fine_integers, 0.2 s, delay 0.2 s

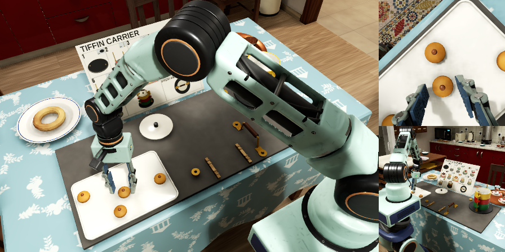R 434 357 55, -19 11 -98, 47 88 0, 49. Base. Camera -45 368 829, 58 -29 -76, -47 -88 -2
43436,35717,5525,-7146,-28374,-811,4911,0,0,0

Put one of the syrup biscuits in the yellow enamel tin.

43446,35765,4255,-7153,-28391,-844,4912,1,-10,-1
